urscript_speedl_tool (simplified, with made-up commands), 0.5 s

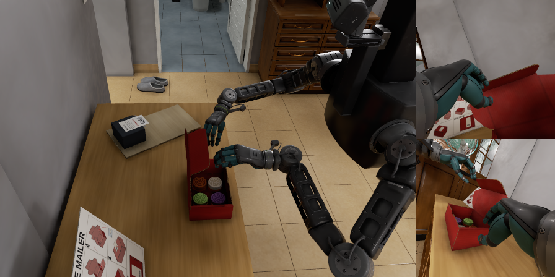R 67 902 1002, -8 79 -61, -49 -56 -67, 35, tips 15 26 123, 21 74 125, 4 77 125, -13 74 122. L 79 772 766, -79 60 10, 61 77 19, 30, tips 15 -24 124, 21 -69 125, 4 -70 125, -13 -70 122. Base. Camera 1017, 3 66 75, 100 -5 0

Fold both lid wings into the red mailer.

right: speedl(in_tool([-0.034, 0.042, -0.065, -0.14, 0.16, 0.85]), a=5)
right: rq_move(189)
right: set_thumb([-0.002, 0.000, 0.001])
right: set_index([0.000, -0.006, 0.001])
right: set_middle([0.000, -0.011, 0.001])
right: set_ring([0.000, -0.003, 0.000])
left: speedl(in_tool([-0.128, -0.019, 0.003, -0.56, 0.46, -0.47]), a=5)
left: rq_move(174)
left: set_thumb([0.000, 0.000, 0.000])
left: set_index([0.000, 0.000, 0.000])
left: set_middle([0.000, 0.000, 0.000])
left: set_ring([0.000, 0.000, 0.000])
set_base([0.000, 0.000, 0.000])
